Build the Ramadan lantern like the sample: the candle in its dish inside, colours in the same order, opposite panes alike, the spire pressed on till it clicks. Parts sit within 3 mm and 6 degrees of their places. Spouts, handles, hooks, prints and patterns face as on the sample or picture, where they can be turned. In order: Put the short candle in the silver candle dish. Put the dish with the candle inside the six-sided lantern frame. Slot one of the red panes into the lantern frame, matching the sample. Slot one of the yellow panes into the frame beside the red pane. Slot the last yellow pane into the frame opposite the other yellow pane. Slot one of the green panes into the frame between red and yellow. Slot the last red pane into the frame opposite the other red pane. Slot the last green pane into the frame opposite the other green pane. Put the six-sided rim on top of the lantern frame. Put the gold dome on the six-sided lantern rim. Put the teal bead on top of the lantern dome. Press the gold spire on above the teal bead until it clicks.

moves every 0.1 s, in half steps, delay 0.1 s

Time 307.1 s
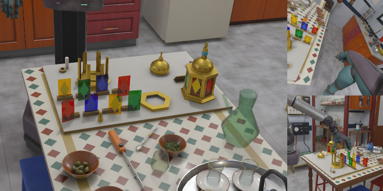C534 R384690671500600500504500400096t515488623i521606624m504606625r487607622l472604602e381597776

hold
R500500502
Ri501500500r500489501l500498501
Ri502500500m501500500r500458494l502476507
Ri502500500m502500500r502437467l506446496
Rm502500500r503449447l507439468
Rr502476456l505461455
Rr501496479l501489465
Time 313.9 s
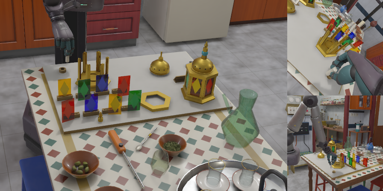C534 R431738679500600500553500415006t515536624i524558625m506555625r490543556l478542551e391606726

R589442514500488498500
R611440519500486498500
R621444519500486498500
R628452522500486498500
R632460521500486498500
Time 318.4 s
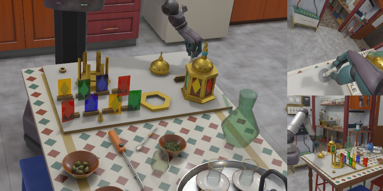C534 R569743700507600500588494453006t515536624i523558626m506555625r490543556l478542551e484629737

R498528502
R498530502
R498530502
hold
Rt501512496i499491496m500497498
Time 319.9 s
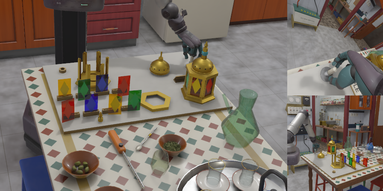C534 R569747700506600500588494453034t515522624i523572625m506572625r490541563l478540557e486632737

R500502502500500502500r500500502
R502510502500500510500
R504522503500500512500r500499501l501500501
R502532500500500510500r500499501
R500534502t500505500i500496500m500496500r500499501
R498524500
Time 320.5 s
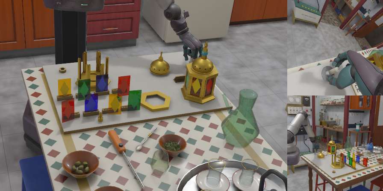C534 R569750701501600500588499453034t515522624i523571625m506572625r490541565l479540559e489635739

R498512502i500496500m500496500
Rt500504500i500496500m500496500
R498500502t500504500i500496500m500496500
Rt500504500i500496500m500496500
Rt500501500i500496500m500496500
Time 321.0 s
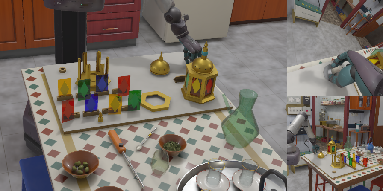C534 R569754700500600500588500453022t515529624i523565625m506565625r490540566l479540559e490637739

Rt500498500i500496500m500496500
Ri500501500m500495500
Rm500495500
Rt500501500i500499500m499500500
Rt501507499i500496500m500499499
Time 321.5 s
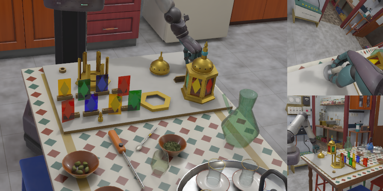C534 R569754700500600500588500453019t515527624i524564625m506559626r490540566l479540559e490637739

R498494502t501509498i500495499r500500497l500500498
R498486502t501507498m500498499
R498474502t500507498i499496498m500497498r500500497l500500497
R500462502t500508498i499495498m500496498r500500497
R500456502t501509498r500500497l501501498
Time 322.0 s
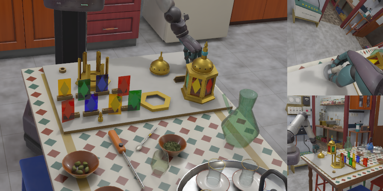C534 R569753700500600500588500453016t515530624i524562625m506560625r490540563l479540557e490636739

R500458502t501510498i499494499m500496499r500500497l501501498
R498466502t501511497m500495498r500500497l501501498
Rt501512497i499493498l500500498
Rt502513496m499494497r500501498l500500498
Rl500500498
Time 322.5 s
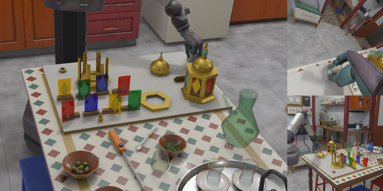C534 R569745701500600500588500453015t515530624i524562626m507559625r490540559l479541554e487631740

Rr499501498
hold
R498494502i498492497m500495498r500501499l500501499
R488480498500504500500
R473462490500508500500
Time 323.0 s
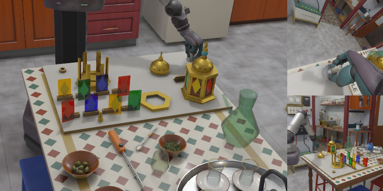C534 R569745700500600500588500453014t515531624i524562625m506559624r490541556l478541551e487631740

R453436482500512500500t501512497r499502499
R432416474500516500500
R415406466500520500500
R402406461500522500500
R392416457500522500500
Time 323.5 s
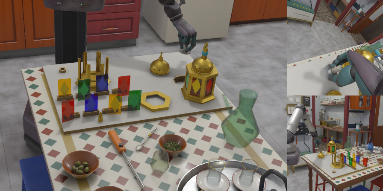C534 R557731695500600500583500444015t515530624i524562625m506559624r490543556l478542551e480620743

R387424454500522500500
R383434453500522500500
R379444451500524500500
R374454449500524500500
R372464449500522500500
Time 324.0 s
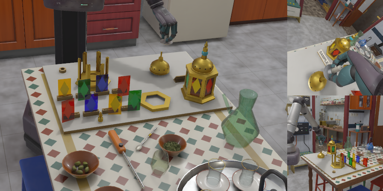C534 R533716685501600499572499431015t515530624i524562625m506559624r490543556l478542551e464606746

R370474449500522500500
R368482448500522502500
R368490446500522502500
R368496446500522500500
R368502446500522500500
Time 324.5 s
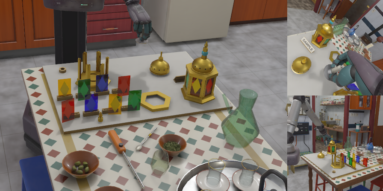C534 R506712673500600499560499420015t515530624i524561625m506559624r490543556l478542551e450599744

R368508446500522500500t501513496m500496499
R368514446500522500500
R368520446500522500500
R372526449500522500500
R379528453498522500500
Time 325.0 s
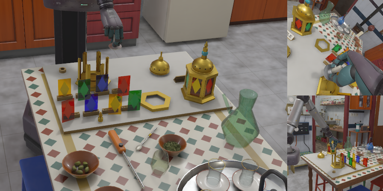C534 R479715661501600499546499411015t515531624i524562625m506559625r490543556l478542551e437597737

R398528461498518500500
R421524469500514500500
R451522482500510500500
R475520493
R490512500
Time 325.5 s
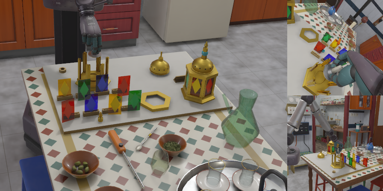C534 R461721654501600499536499407015t515531624i524562625m506559625r490543556l478542551e427600729

hold
hold
hold
R498518500
R498542500
R496574499
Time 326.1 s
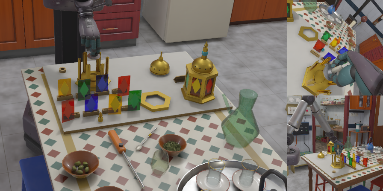C534 R461724654501600499535499406015t515531624i524562625m506559625r490543556l478542551e428601728

R498592500
R498594502
R499584504
R497560504
R497540504
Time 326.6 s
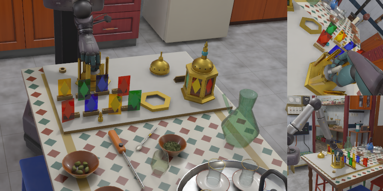C534 R460742653501600499535499406015t515531624i524562625m506559625r490543556l478542551e429610714

R498522502
R500516502
R500512502
R500512502
hold
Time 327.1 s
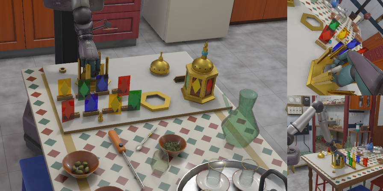C534 R461747653501600499535499406015t515531624i524562625m506559625r490543556l478542551e430615709

hold
hold
R498498502
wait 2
R498500502t501506498i499496499m500498499
Rt500501500i500499500m500499500
Rt500498500i500502500m500502500
Rt500496500i500504500m500505500
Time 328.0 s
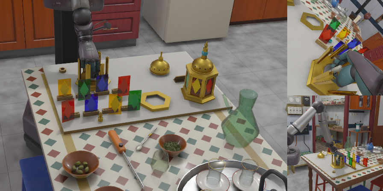C534 R460748653501600499535499406016t515530624i524562625m506559625r490543556l478542551e430616708

Rt500495500i500507500m500510500r500499502l500499501
Ri500506500r501496503l501497503
Ri500503500r500499505l501498505
Rt501500500m501501500r500499504l500499503
Rr500501505l500500502
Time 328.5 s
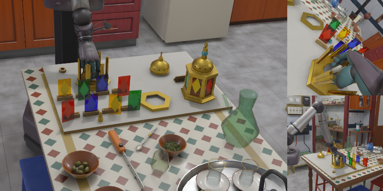C534 R460748653501600499535499406030t514525624i524569625m506569625r490540559l479539554e430616708

Rl500500502
Rr500501503
Rr500500502
Rl501500502
hold
R498496502r500499501
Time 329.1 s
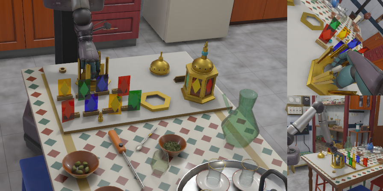C534 R460748653501600499535499406029t515525624i524569625m507569625r490541565l479539558e430616708

R498480502l500500501
R498458502t500504500i500496500m500495500l500500501
R500428502
R500404502t500504500i500495500m500495500
R502398500498500500500t500499500i499500500m499500500
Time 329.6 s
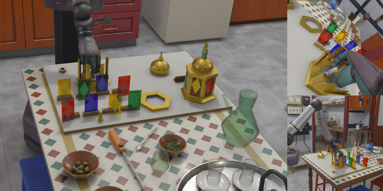C534 R460741653501600499535499406022t515528624i524566625m507565625r490540566l479539559e429612712

R507404497496500499500t500504499i499498499m500498499r500500499l500500499
R519422488t500502500i500498500m500499500r500500501l501500500
R535438477496500499500t500503500m500498500r499500500
R559458463496500499500t500507498i500496499m500496499r500500498l500500498
R578474449495500497500t500499500i500501500m500501500r499500500l500500501
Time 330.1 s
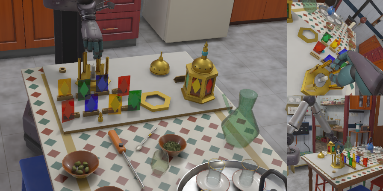C534 R464723651501600497535497406016t515531624i524563625m506562625r490540566l479539559e430602725

R594494440495500497500t500503500i500499500m500499500r500500499l499500500
R601510435493502496500t500506499i500497500m500497500r500501498l500500498
R601524437t501511497i499494499m500495498r500500497l501500497
R591532443492500498500t500496501i500501501m500502501r500500502l501500501
R570532455494500499500r500500502l500500502
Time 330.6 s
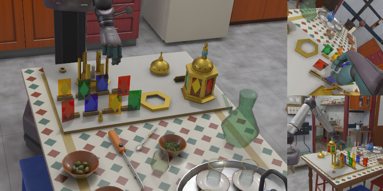C534 R485724638503600493535493406003t516540622i523558624m506558624r490540563l479539557e447609723

R549526469494500499500i501504501r500500502l500500502
R526514483r500500501l500500501
hold
hold
hold
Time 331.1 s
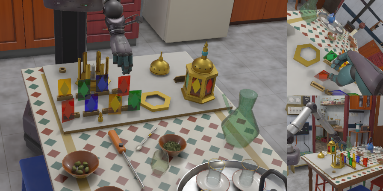C534 R493728632503599490535490407016t515531624i524562626m506563626r490540566l478539560e457616719

R498512502
R498526502500498500500
R498544502
R498550502
R499548504
R500538502t500505500i500494500m500494500
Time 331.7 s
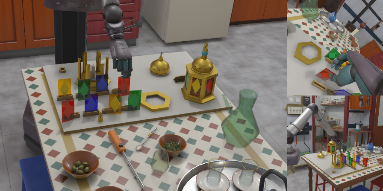C534 R493735632503599491535490407016t515531624i524562626m506563626r490540566l478539560e457620716

R500524502
R498514502t500505500i500494500m500494500
R498506502t500505500i500494500m500494500
Ri500494500m500494500
Rt500504500
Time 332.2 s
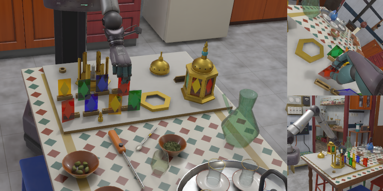C534 R493740632503599490535490407004t515537624i524555626m506555626r490540566l478539560e458623713

Rt500503499i499497499m500498499
Rt501509497i498496498m500497498r500500498l501500499
Rt501514494i498494497m499495496r500500497l501500497
Rt501515494i498493497m499494496
Ri498492497m499493496r500500497l501500497
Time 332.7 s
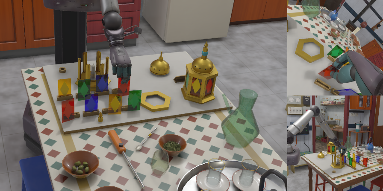C534 R493741632503599491535490407000t515539624i524553626m507553625r490540565l479539558e458623713

R500490502r500500497l501501497
R498480502
R498466502r500500497l500500498
R498458502l500500498
R500458502r500501497l500500498
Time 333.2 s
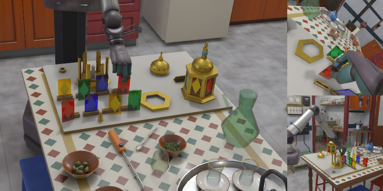C534 R493738632503599490535490407000t515539624i523552626m506553625r490540560l479540554e458622714

R498464502
R498476502
Rr500501498l500501499
hold
hold
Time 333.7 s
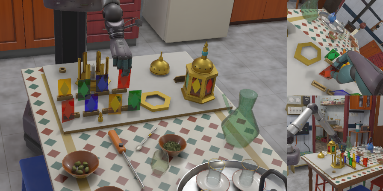C534 R493732632503599490535490407000t515539624i523552626m506553625r490541557l479540552e457618717

R498478502m500493497r499501499l500501499
R497458504500502498500
R493426507500504498500
R487406514500506498500
R474396525500506500500
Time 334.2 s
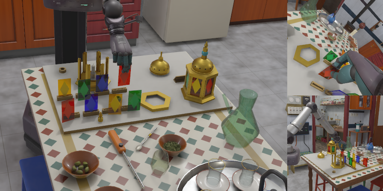C534 R493727632504599491534490407000t515539624i523552626m507552625r490542556l478542551e456615720

R462400537500506500500
R444416554500506498500
R431430566500506498500
R419452577500508498500
R411470586500508498500
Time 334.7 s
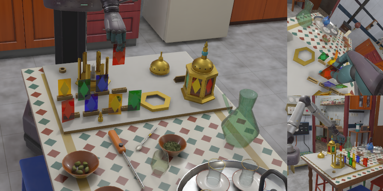C534 R485707640505599490530489405000t515539624i523552626m507552625r490542556l478542551e449602735

R408490591500508498500
R406504591500508500500
R411514586500506500500
R423520576500506500500
R441518557
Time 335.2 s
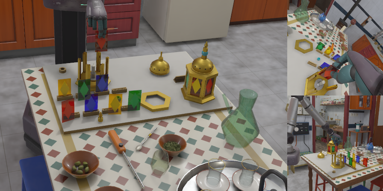C534 R466705658505599490524489404000t515539624i523552626m507552625r490542556l478542551e436593748

R459516539
R477514522500502500500
R488516510
R495512505
hold
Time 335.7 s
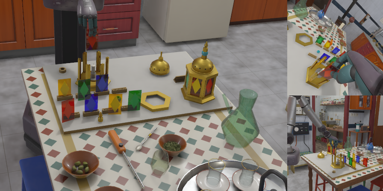C534 R458709666505599489522488403000t515539624i523552626m507552625r490542556l478542551e431592751

hold
hold
R498500500500500502500
hold
R500502500500502502500
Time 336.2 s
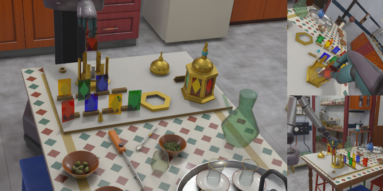C534 R458710666504599489522489403000t515539624i523552626m507552625r490542556l478542551e431592750

R500502500500502502500
R500506502
R498508502
R498512502
R498512502t502514495i499493497r500501500
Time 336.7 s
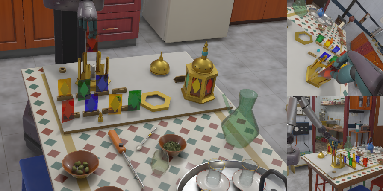C534 R458711666503599489522489403000t515539624i523552626m507552625r490542556l478542551e433593750

hold
hold
hold
hold
R498516502
R498534502
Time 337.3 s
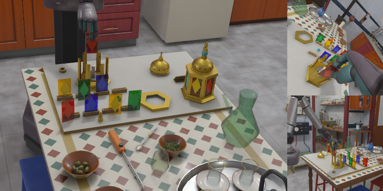C534 R458712666503599489522489403000t515539624i524552625m507552625r490543556l478542551e434593748

R498560502e503522437
R498576502e508532422
R498582502e511538415
R498576502e518540422
R499560504
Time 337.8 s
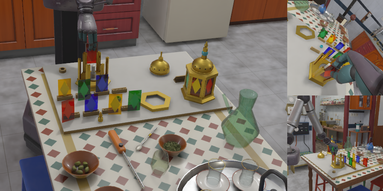C534 R458726666503599490522489403000t515539624i524552625m507552625r490543556l478542551e436598736

R499544504t502511496i499496498m499494497
R498528502t501504499i499498499m499498499
R498516502t500499500i500501500m500501500
R498508502t500497500i500503500m500503500
Rt500495500i500505500m501505500
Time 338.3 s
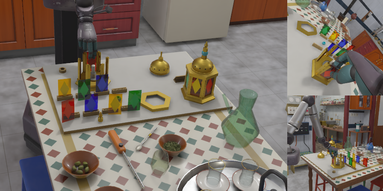C534 R458734666503599489522489403001t516538624i525553625m507554626r490543556l478542551e438603726

Rt500492500i500510500m500510500r500498503l500499504
Rt499495500i499507500m499507500r500497504l500499503
Rr500499505l501498506
Rr500500503l500500503
R500488502r500500502l500501503
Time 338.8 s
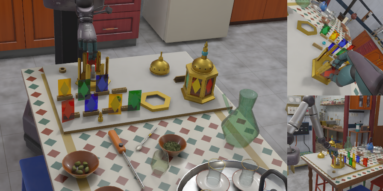C534 R458735666503599489522489403016t515531624i524562625m506562625r490541561l478540555e438604726

R500470502r500500502l500500502
R498452502r500500502
R496444499r500500502
R490446488500498500500r500500502l501500501
R484452470r500500502l501500501
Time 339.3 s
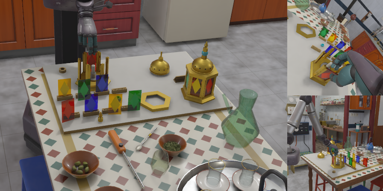C534 R458727666503599489522489403016t515531624i524562625m506562625r490541564l478540558e437600732

R472458445500496500500
R459464420500494500500l500499501
R448474397500494500500r500499501
R440484386500492500500
R439498381500492500500
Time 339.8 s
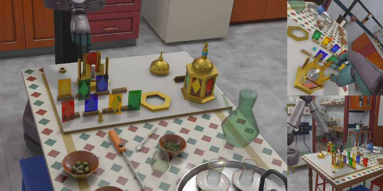C534 R451720651503599490525489404016t515531624i524562625m506562625r490540566l478539560e427598731

R439510381500492500500
R442524386500494500500l501500500
R446536393500494500500
R455540413
R466538436498496500500
